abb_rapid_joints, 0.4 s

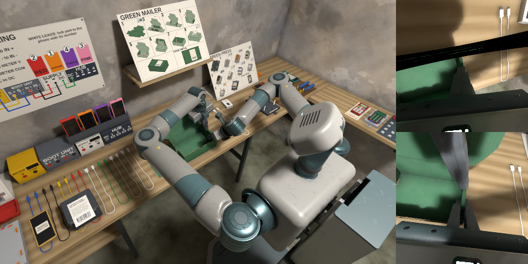R joints 92 30 -107 132 -137 88 -73, 578 -103 37, 62 0 -78, 0 -100 0, 9. L joints 90 11 -87 86 94 -78 74, 617 -98 82, 0 -27 -96, -1 -96 27, 0. Torso joints 600. Base. Camera -53 494 951, 55 -44 -71, -61 -79 2
T_ROB_R: MoveAbsJ [92.0,30.3,-106.6,131.9,-136.6,87.8,-72.6], vmax, fine, tool0;
T_ROB_R: g_MoveTo 9.0;
T_ROB_L: MoveAbsJ [89.6,10.9,-86.9,85.8,93.6,-77.6,74.0], vmax, fine, tool0;
T_ROB_L: g_MoveTo 0.0;
Set_torso [599.9];
Set_base [0.0,0.0,0.0];

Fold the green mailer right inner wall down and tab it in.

T_ROB_R: MoveAbsJ [92.4,30.2,-106.3,132.5,-136.0,88.2,-72.3], vmax, fine, tool0;
T_ROB_R: g_MoveTo 6.3;
T_ROB_L: MoveAbsJ [92.4,14.4,-86.1,89.7,96.1,-79.4,75.4], vmax, fine, tool0;
Set_torso [596.5];
